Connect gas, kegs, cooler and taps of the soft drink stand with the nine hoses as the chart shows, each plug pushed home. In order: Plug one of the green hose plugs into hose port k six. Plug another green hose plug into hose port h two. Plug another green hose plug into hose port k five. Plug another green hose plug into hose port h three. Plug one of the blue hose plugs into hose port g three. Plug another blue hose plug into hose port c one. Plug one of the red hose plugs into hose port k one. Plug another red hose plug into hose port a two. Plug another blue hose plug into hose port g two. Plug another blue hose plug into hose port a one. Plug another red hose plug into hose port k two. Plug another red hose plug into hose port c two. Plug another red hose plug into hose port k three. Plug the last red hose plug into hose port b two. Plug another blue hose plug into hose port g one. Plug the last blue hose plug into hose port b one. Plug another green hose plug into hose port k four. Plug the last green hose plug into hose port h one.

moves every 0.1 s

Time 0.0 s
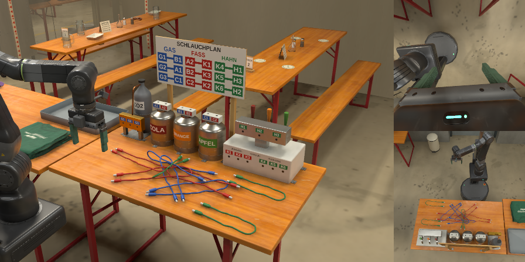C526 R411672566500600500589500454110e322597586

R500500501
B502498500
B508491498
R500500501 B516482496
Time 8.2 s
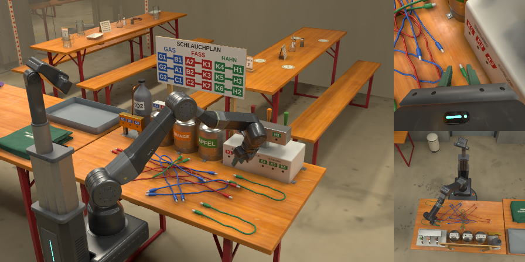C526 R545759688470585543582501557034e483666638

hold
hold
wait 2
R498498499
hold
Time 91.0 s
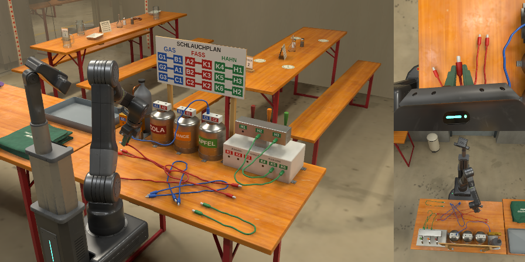C526 R411747715461590520547500589014e412632636

R484427510503512506500
R483428512505513507500
R482428513506513509500
R482428514508514510500
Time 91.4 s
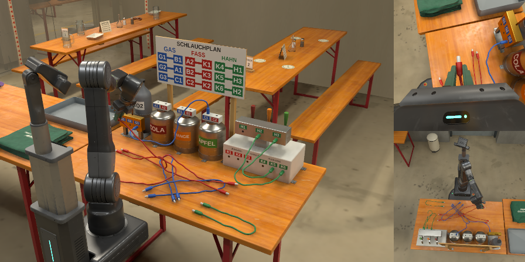C526 R403712721458583536564500576014e409627618

R482429515509514510500
R481430516510515510500
R481430517511515510500
R482431517511515509500
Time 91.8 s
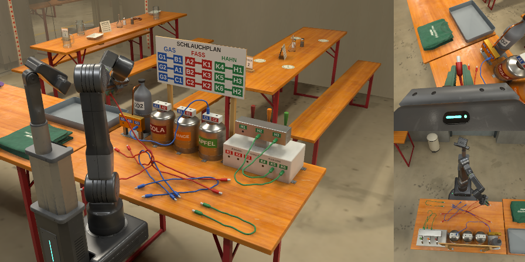C526 R395682728457570557580500560014e408625604

R483432517511515508500
R485434517512515507500
R486435516512515506500
R486437515511515505500
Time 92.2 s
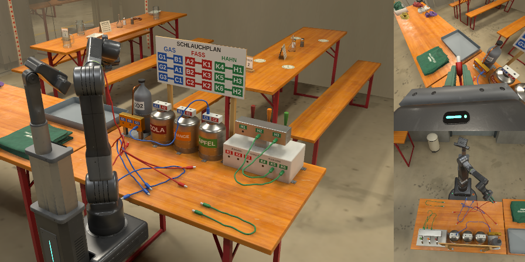C526 R389654735466556576591499541014e408625598

R487437515510515505500
R489437515509515504500
R490436514507515502500
R491435514506515501500
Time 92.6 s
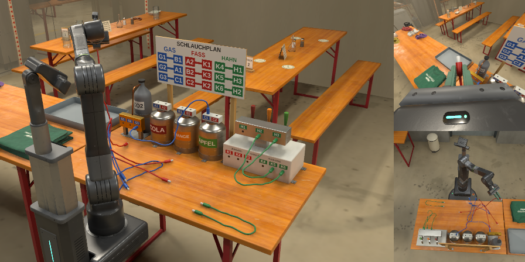C526 R384627742483546587598500520014e408625601

R494434514504515501500
R498437512503515501500
R502442509502514500500
R509448505501512500500
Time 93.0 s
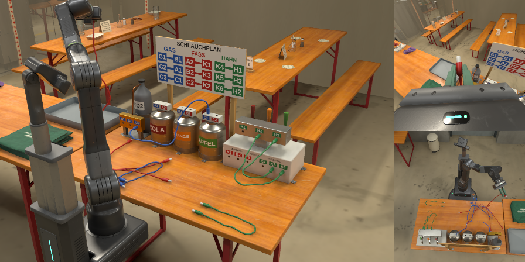C526 R383601746501543590600500499014e401627617

R517455500500511500500
R528468492500511500500
R536483485500511500500
R543501479501512500500
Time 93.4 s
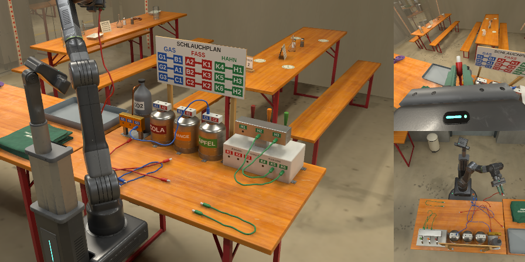C526 R393590744514543589599500485014e397629627

R545517475501512500500
R546529472500512500500
R547536472499512500500
R547541473499512500500
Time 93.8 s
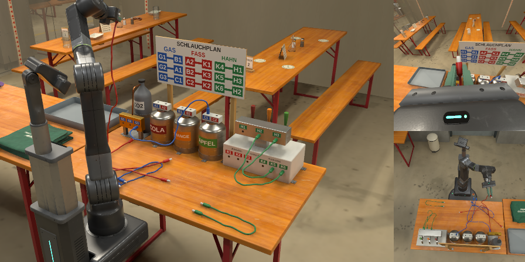C526 R415603731531543585594500466014e406626607

R548545473499512500500
R548548473499511500500
R548550474498510501500
R548552474496509502500
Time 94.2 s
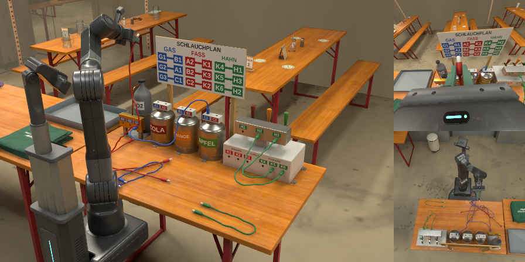C526 R436624720543544579588500452014e410626589

R548554475495507502500
R547555476494504503500
R546556476493502504500
R544557477492501504500
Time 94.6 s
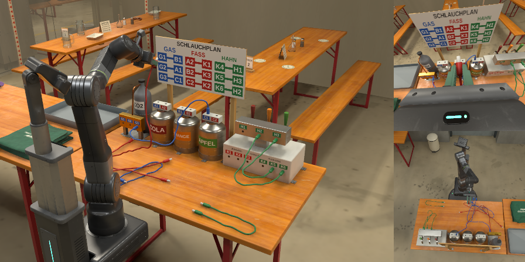C526 R453645711545551573585500448014e406627580

R543558479491500505500
R542558481490500506500
R542558482490500506500
R541559482490501506500
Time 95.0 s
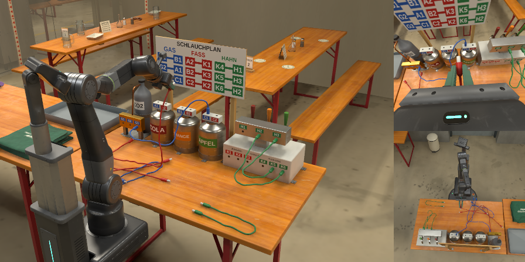C526 R473673701539565565585501448014e402627584

R541560483489501506500
R541561484488500506500
R540562485488500506500
R540562486489500506500
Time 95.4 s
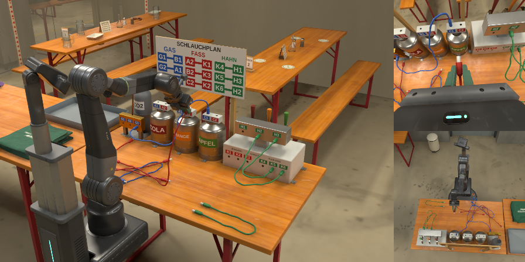C526 R491699694532578553585500448014e407625599

R539563488489500506500
R539564490489501506500
R538565493490501505500
R537565496492500504500
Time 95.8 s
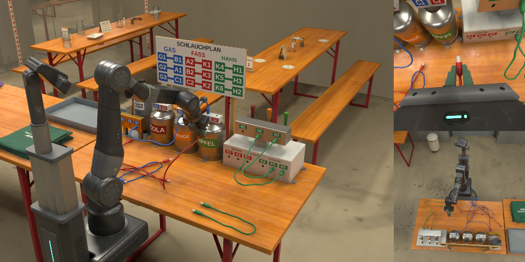C526 R507727690525588541585500448014e424628618

R536565499494500503500
R535564505496500502500
R534562511497500502500
R531553520
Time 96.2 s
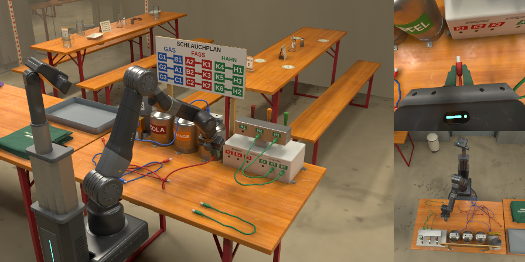C526 R523755693521591535585501448014e446639636

R528541526
R520526525500500499500
R514514521
R507504512
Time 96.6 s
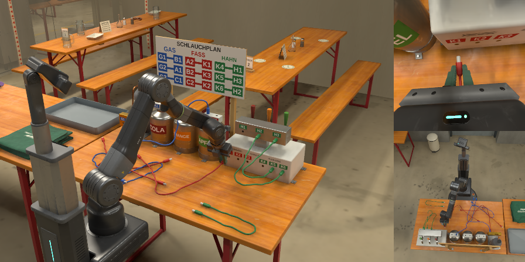C526 R531766703521591535585500448014e458649647

hold
hold
hold
hold
hold
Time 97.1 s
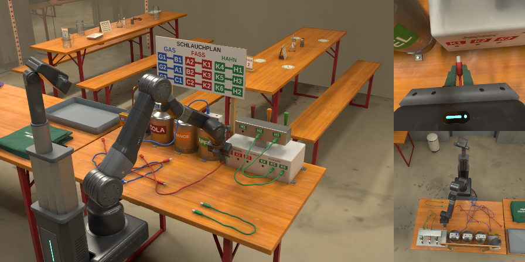C526 R531765703521591535585500448014e458650647

R498499501
hold
hold
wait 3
R502498504
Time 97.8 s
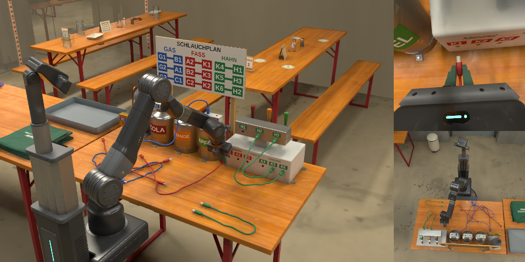C526 R531765703521591535585500448014e458650648

R504498508
R505499509
R505499509
R504499507501500499500
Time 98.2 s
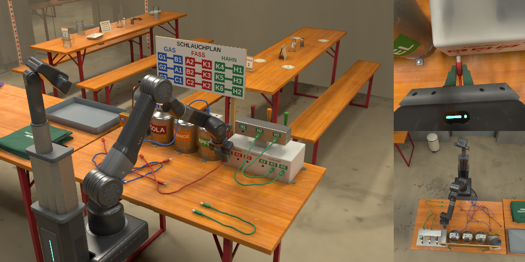C526 R533765707521591535585500448014e459652650

R503500506
R503499506501500499500
R503499507
R504499507501500499500
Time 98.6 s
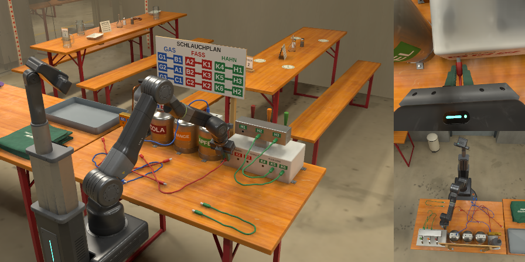C526 R535765709522591536585500448014e460653651

R505499509502500499500
R505499509
R506499510
R507499512
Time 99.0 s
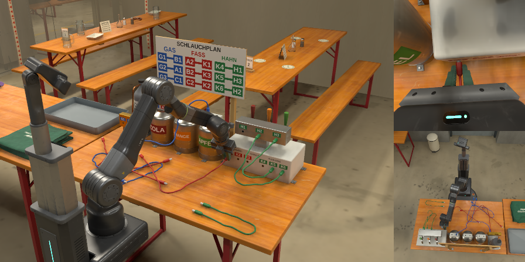C526 R536765711521591536585501448014e461655652

R508499513
hold
hold
hold
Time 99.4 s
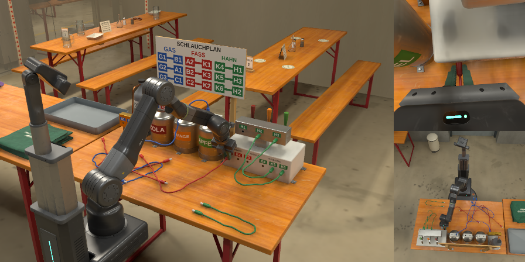C526 R536765712521591535585501448014e461655653

R503499506502500498500
R501499502
R499499499501500499500
R498499497500500500500
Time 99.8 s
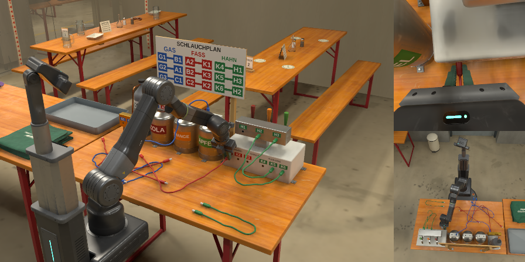C526 R536765712522591535585500447014e461655652

hold
hold
R498499498500500500515
hold
hold
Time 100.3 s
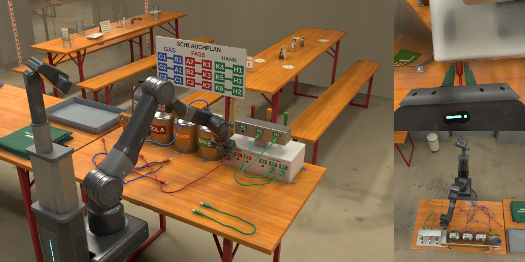C526 R536765711522591535585500447029e461654652

R498498498
hold
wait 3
R496488494500500500505
R491477488
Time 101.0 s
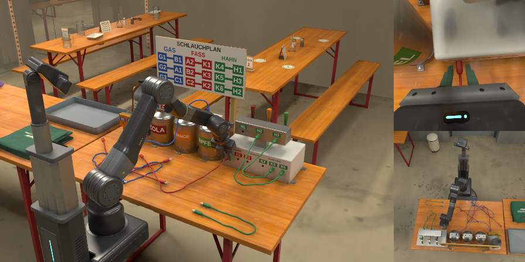C526 R535764710521591535585500447029e460653651

R480471478
R470472471
R458472470
R449473474499499500500
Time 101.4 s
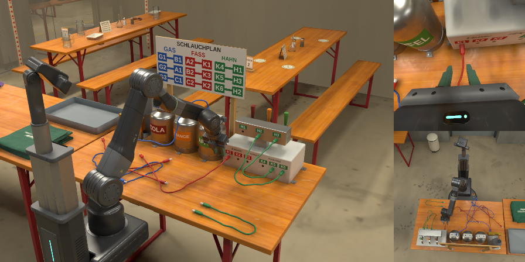C526 R526753701522591536585500447034e448641640

R443474482499496500500
R440475489500493500500
R438477496500489501500
R437478502499487501500
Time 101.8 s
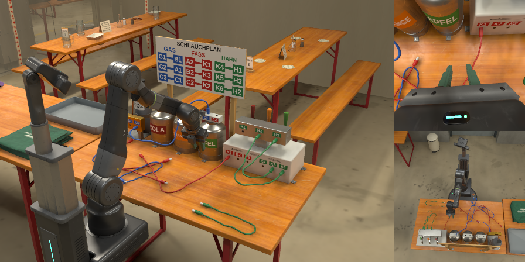C526 R499741694519591537590500456034e430631627

R437479509499485501500
R437480514500483500500
R438483518500482500500
R439485522500482501500
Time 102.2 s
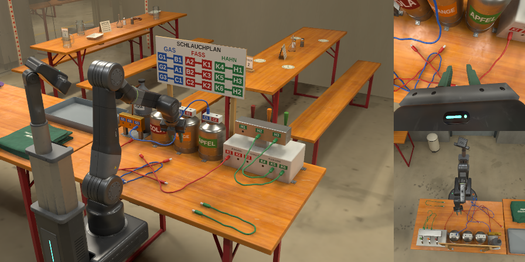C526 R473733700510591540597499477034e417627618

R440488527500482501500
R441492530501482501500
R443497534501481501500
R445502537500481501500
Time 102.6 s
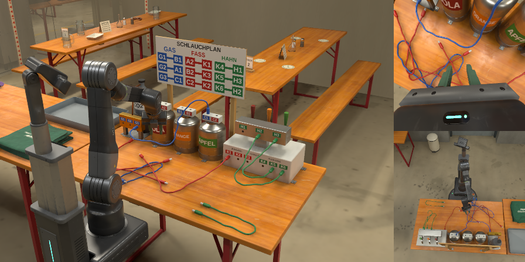C526 R448730712499591541600500503034e413627618

R449509541500482501500
R453517543501482501500
R462528543501483501500
R471537542501485501500
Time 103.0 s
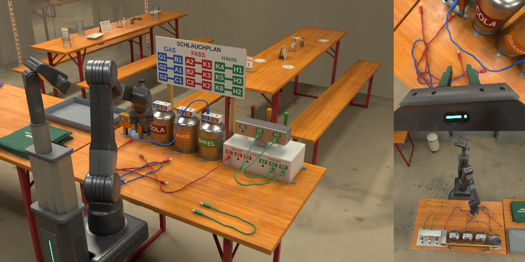C526 R429737730488591540596500529034e412631634

R482544536501487501500
R491546529501488500500
R498540521501491500500
R502530514501495501500
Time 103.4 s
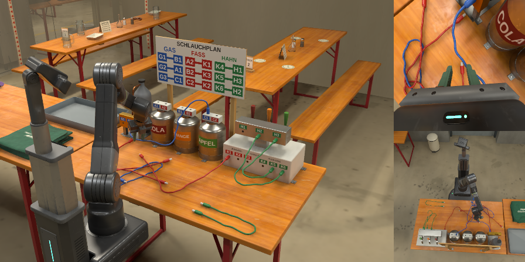C526 R425755743482591537590500544034e413640654

R502516505
hold
R500499499
hold
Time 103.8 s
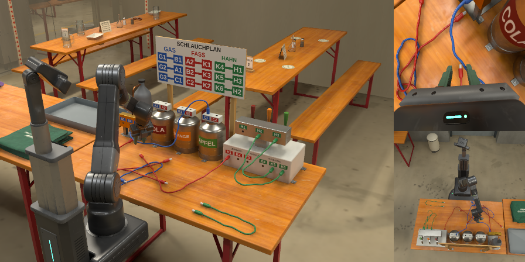C526 R425759744480591538589500546034e414642658

hold
hold
R501500498
hold
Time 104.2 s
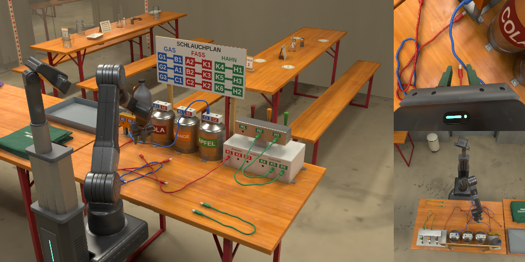C526 R425759744480591538589500545034e414642658

hold
hold
R502506495
R504514491
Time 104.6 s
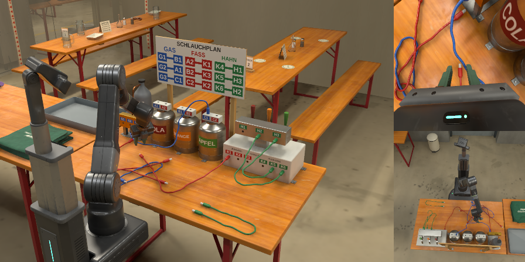C526 R426761744480591538589500545034e415642658

R505521489501502499500
R505524489501503499500
R503525492
R502523495500501500500
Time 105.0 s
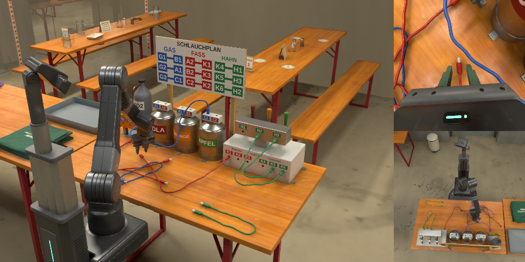C526 R428772740482590539590499543034e416645662

R501518498
R500513498
R500508499
R500505499
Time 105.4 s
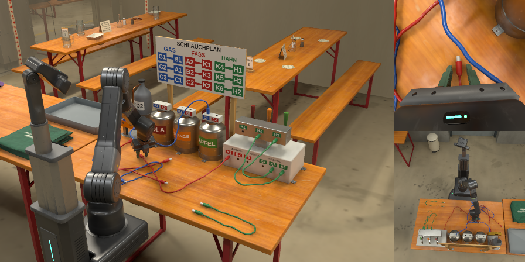C526 R428777739482590539590499543034e417648666

R500502499
hold
hold
R500499499500500500466
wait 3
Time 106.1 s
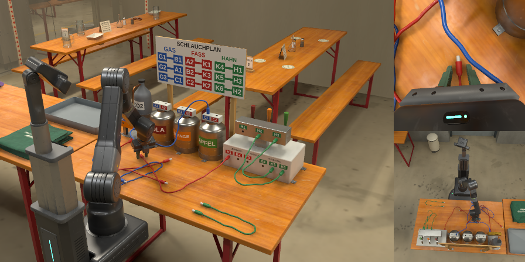C526 R428778739482590539590499543034e417648667

hold
hold
hold
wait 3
R499490497
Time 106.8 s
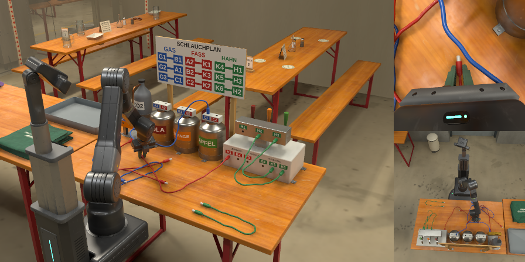C526 R428778739482591539590499543014e417648667

R496479493
R490468484499499500500
R483461476497497499500
R479456473493490496500
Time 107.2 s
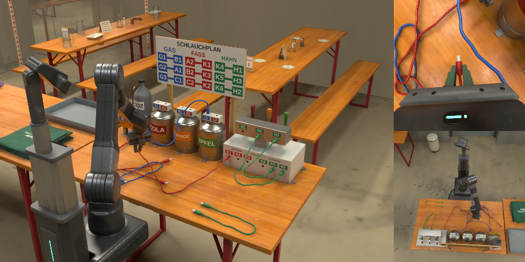C526 R423766734482591537590500544014e413641655

R479455474488484492500
R481456479485480489500
R482456484484479488500
R485456491484478486500
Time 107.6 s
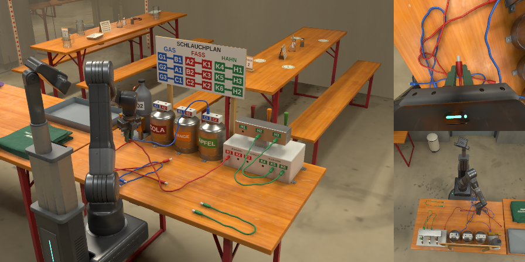C526 R414745724491599511572499570014e407634643

R488457497485478485500
R492458505487477483500
R496459512488476481500
R501461519489476480500
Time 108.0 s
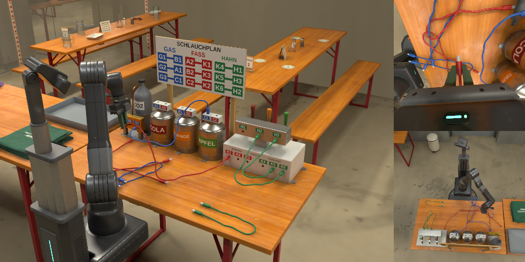C526 R411729726512599495548499588014e401635644

R506463525491475479500
R512467531493475478500
R517470535495475478500
R522474538498476477500
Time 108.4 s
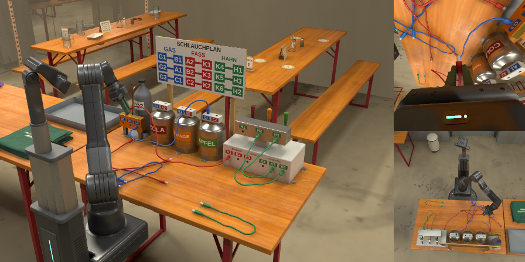C526 R416715739544590494514500599014e396640653

R526477540500476477500
R529480541502476477500
R532483542503476478500
R535486543505476479500
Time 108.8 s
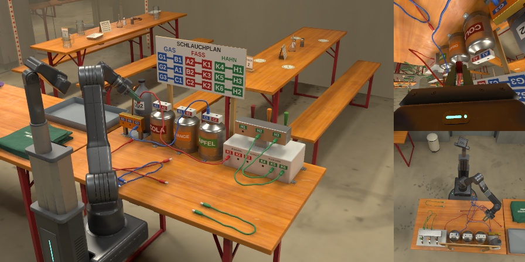C526 R429705758571569518475500597014e395644659

R538489544506477480500
R542493545507480483500
R545498544506484487500
R544504538504491493500
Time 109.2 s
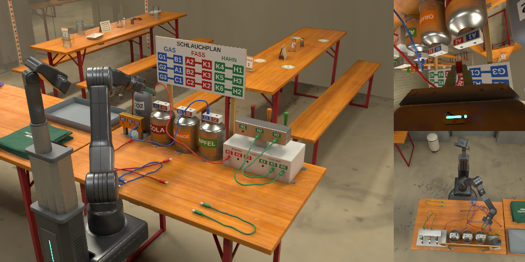C526 R447703777576550541452501588014e402647664

R541510531502496497500
R530513521
R519513512
R509508504
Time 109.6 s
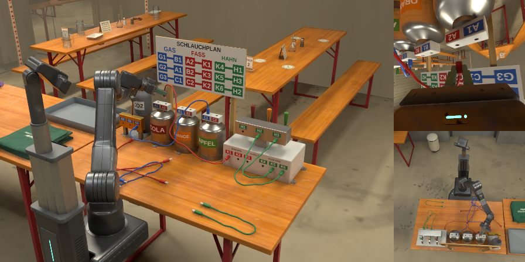C526 R458708785576549543450500587014e407653672

hold
hold
hold
hold
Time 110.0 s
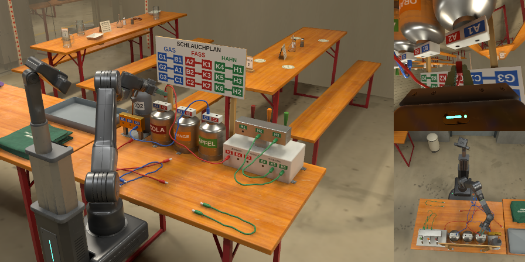C526 R458709785576549543450500587014e408653673

hold
R501504499
R501509499
R501511499
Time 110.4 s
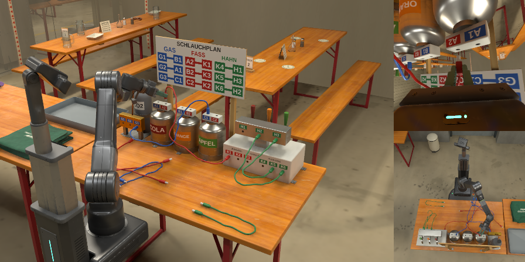C526 R459711785576549543450500587014e408654674

R500510499500500501500
R500508499
R501507499499500501500
R501507499
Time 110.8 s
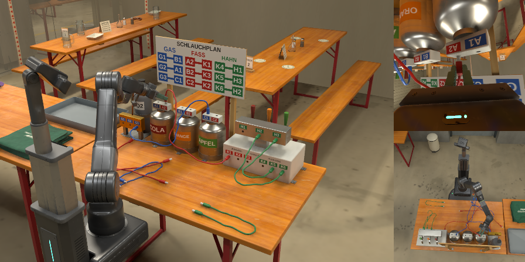C526 R459715785575550543451500587014e408655675

R501507499
R500508499500500501500
R500510499499500502500
R500511499
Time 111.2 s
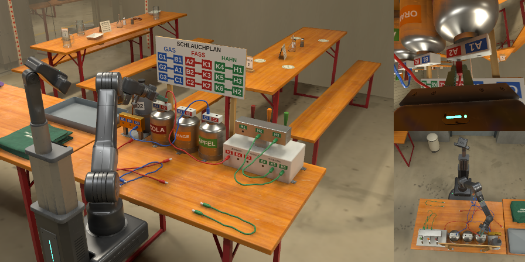C526 R459717785575550543451500587014e408656676

R500512499
R500514499
R501515499
R501512499
